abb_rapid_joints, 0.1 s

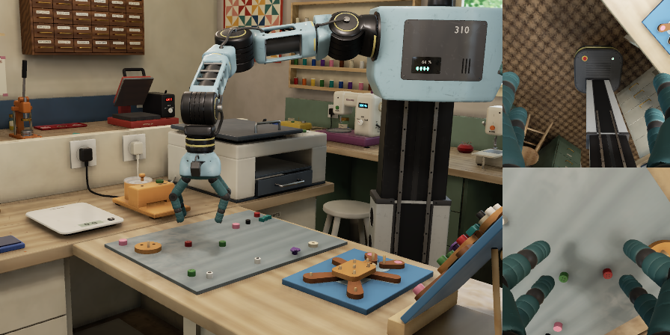R joints 42 82 -63 79 -91 69 -95, 402 -554 104, 0 1 -100, 1 -100 -1, 62, tips 19 -39 131, 19 40 131, -19 40 131, -19 -39 131. L joints 110 39 -83 110 -68 103 -16, 396 111 414, 0 0 -100, 0 -100 0, 112, tips 19 66 131, 19 -66 131, -19 -66 131, -19 66 131. Torso joints 868. Base. Camera 1587 -415 455, -98 -3 -21, -3 100 2
T_ROB_R: MoveAbsJ [41.5,82.2,-62.6,78.8,-91.5,68.6,-95.3], vmax, fine, tool0;
T_ROB_R: g_MoveTo 62.5;
T_ROB_R: Set_thumb [18.5,-38.7,130.6];
T_ROB_R: Set_index [18.6,40.0,131.1];
T_ROB_R: Set_middle [-18.6,39.9,131.0];
T_ROB_R: Set_ring [-18.6,-39.2,130.9];
T_ROB_L: MoveAbsJ [109.9,39.3,-82.9,109.5,-68.5,102.8,-16.3], vmax, fine, tool0;
T_ROB_L: g_MoveTo 111.7;
T_ROB_L: Set_thumb [18.6,66.1,131.0];
T_ROB_L: Set_index [18.6,-66.1,131.0];
T_ROB_L: Set_middle [-18.6,-66.1,131.0];
T_ROB_L: Set_ring [-18.6,66.2,131.0];
Set_torso [867.6];
Set_base [0.0,0.0,0.0];

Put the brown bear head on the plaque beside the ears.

T_ROB_R: MoveAbsJ [41.2,82.3,-61.4,64.5,-86.8,69.8,-120.6], vmax, fine, tool0;
T_ROB_R: g_MoveTo 62.4;
T_ROB_R: Set_index [18.6,39.9,131.1];
T_ROB_R: Set_middle [-18.6,39.9,130.9];
T_ROB_R: Set_ring [-18.6,-38.8,130.9];
